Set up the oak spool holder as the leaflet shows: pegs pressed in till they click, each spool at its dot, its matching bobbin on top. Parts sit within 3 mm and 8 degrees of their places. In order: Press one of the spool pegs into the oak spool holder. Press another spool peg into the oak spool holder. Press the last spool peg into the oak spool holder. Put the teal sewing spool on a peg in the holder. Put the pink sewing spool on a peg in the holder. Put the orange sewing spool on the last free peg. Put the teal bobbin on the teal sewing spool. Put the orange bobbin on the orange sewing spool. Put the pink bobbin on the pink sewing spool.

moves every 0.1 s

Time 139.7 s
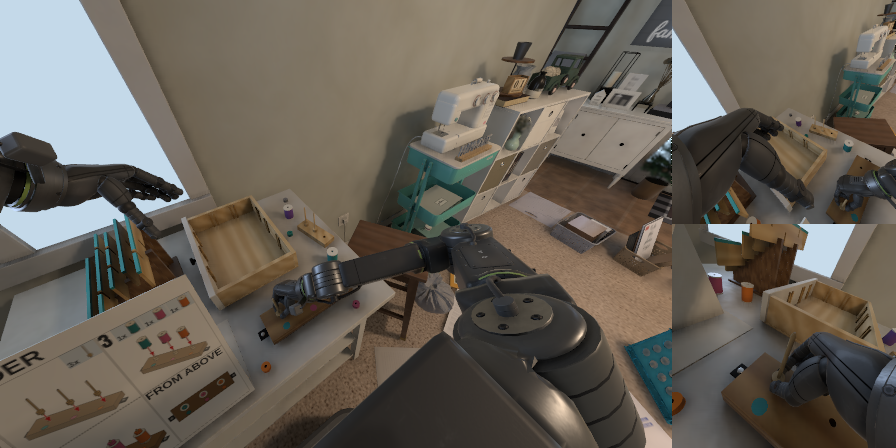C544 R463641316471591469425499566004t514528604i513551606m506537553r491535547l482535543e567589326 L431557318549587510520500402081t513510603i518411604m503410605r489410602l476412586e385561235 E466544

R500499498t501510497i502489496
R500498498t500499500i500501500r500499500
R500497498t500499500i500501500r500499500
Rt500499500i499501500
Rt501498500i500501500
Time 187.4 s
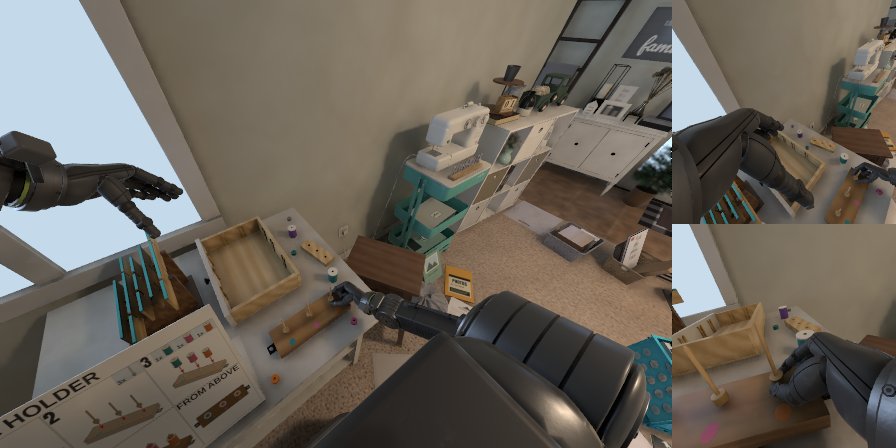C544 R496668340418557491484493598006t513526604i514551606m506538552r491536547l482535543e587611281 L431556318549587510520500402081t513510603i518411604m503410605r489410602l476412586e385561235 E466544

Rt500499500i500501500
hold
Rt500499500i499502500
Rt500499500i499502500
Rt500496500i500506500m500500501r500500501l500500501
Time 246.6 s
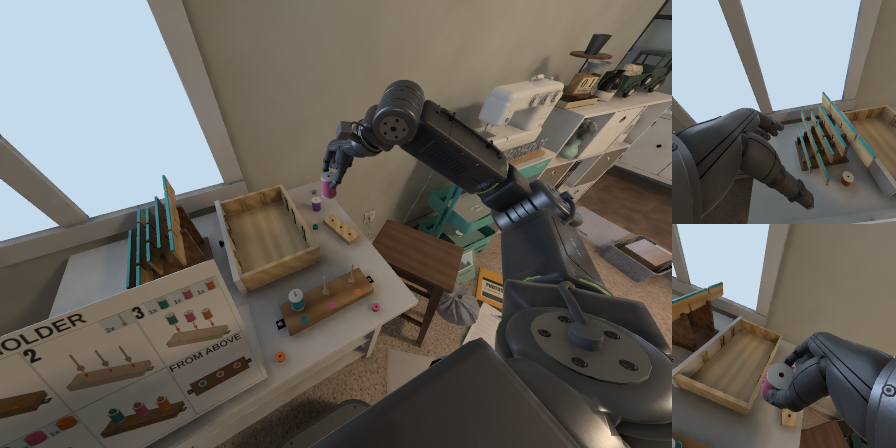C546 R495570355466593485459500591018t513518604i512559605m505538552r491536547l482535543e585566322 L374556290536587535569500428081t513510603i518411604m503410605r489410602l476412586e378549188 E474546

hold
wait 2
R500508491500497500500e505497497
R499517482500493500500e514495492
R498530471500488500500e521494487
R497538463500484500500e522498485
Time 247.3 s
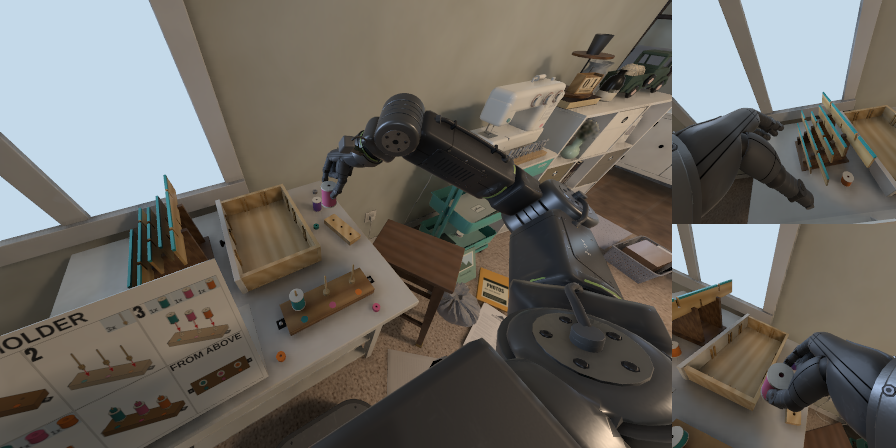C546 R495576350467593483453500588018t513518604i512559605m505538552r491536547l482535543e589564320 L375556290536586535569500428081t513510603i518411604m503410605r489410602l476412586e378549188 E474546

R496544457499482500500e519506485
R496546456499481500500e514513486
R496545458499480500500e511513488
R496542462499481501500
R497538470500485501500
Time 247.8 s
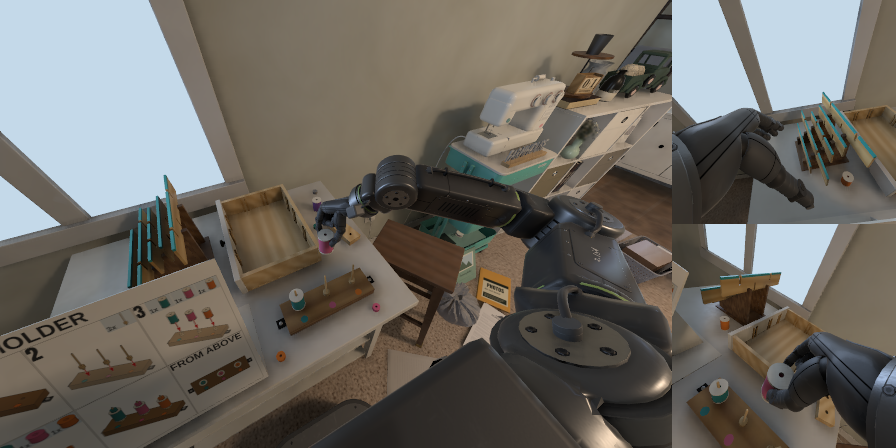C546 R493595332474593474430500571018t513518604i512559605m505538552r491536547l482535543e595568314 L374556290536587535569500428081t513510603i518411604m503410605r489410602l476412586e378549188 E474546

R498535478
R499529487500496500500
R500523493
R501514497
R501508498
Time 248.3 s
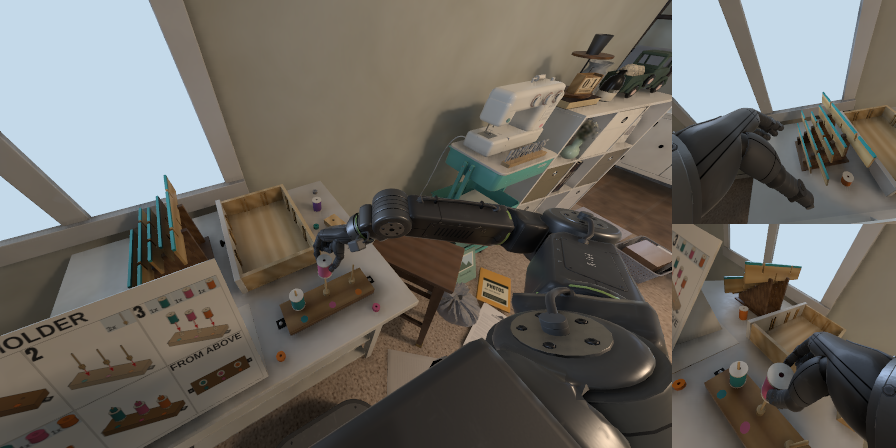C546 R493608326475593472424500565018t513518604i512559605m505538552r491536547l482535543e596572312 L374556290536587535569500428081t513510603i518411604m503410605r489410602l476412586e378549188 E474546

R501503499
hold
hold
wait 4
R501498499
hold
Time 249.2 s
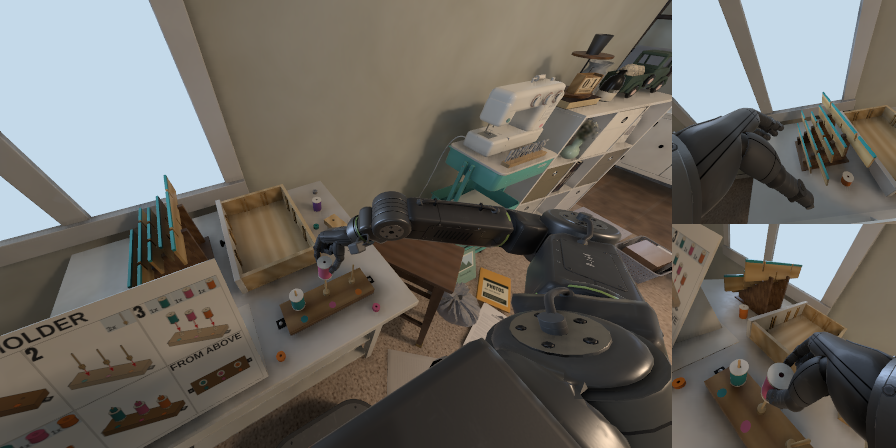C546 R493608326475593472424500565018t513518604i512559605m505538552r491536547l482535543e596572312 L374556290536587535569500428081t513510603i518411604m503410605r489410602l476412586e378549188 E474546

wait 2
R500500499
R500501499
R499503499
R500505499
R500506499
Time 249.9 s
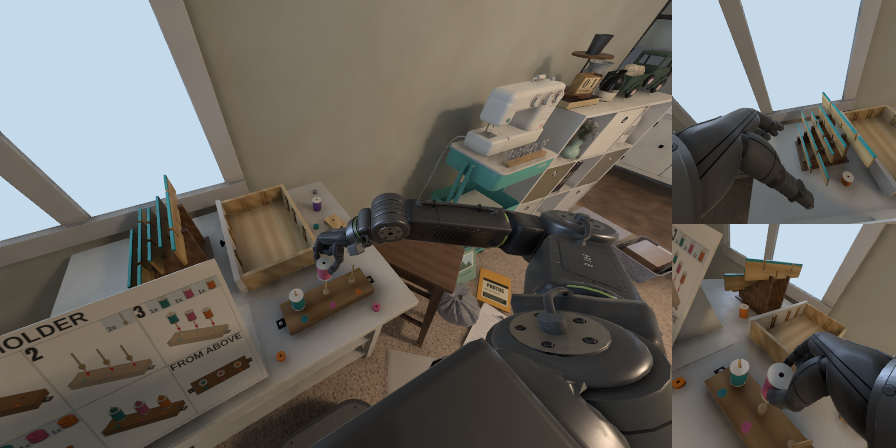C546 R492610326475593472424500565018t513518604i512559605m505538552r491536547l482535543e596572312 L374556290536587535569500428081t513510603i518411604m503410605r489410602l476412586e378549188 E474546

R501506499
R501506499
R501506499
R501507499
hold
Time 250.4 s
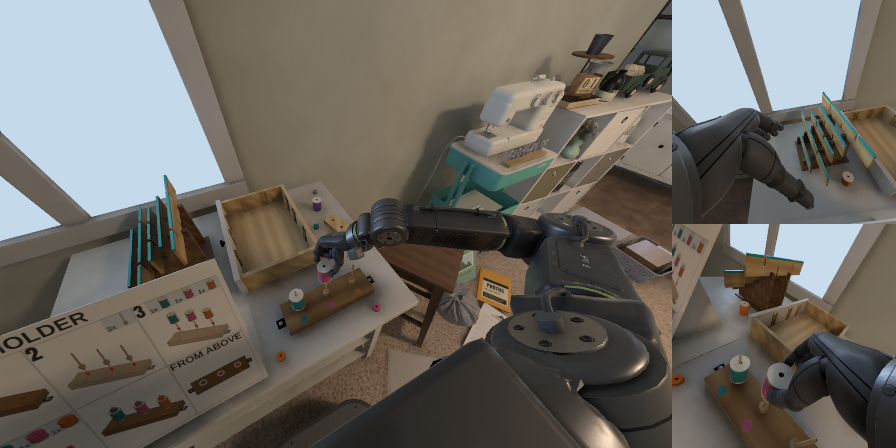C546 R493613326475593472424500565018t513518604i512559605m505538552r491536547l482535543e596573312 L374556290536587535569500428081t513510603i518411604m503410605r489410602l476412586e378549188 E474546

hold
hold
R501510499
R501521498
R501531498
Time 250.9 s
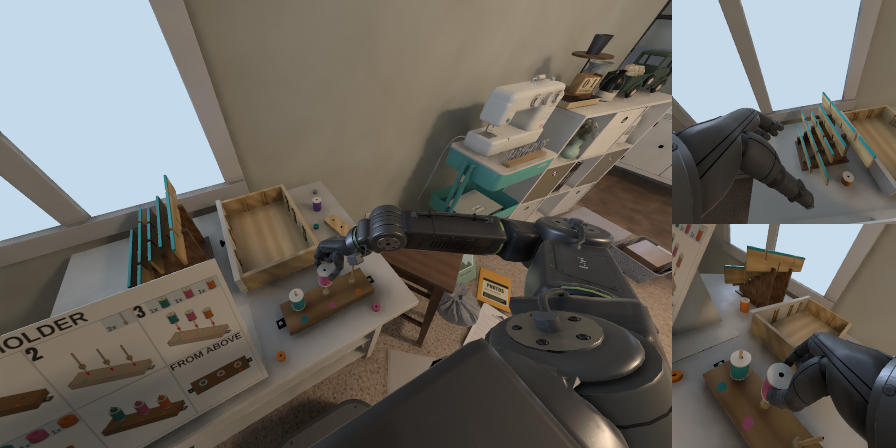C546 R493616326475593472424500565018t513518604i512559605m505538552r491536547l482535543e596575311 L374556290536587535569500428081t513510603i518411604m503410605r489410602l476412586e378549188 E474546

R501533498
R501530499
R501523499
R501515499
R501508499t501509498i501491498
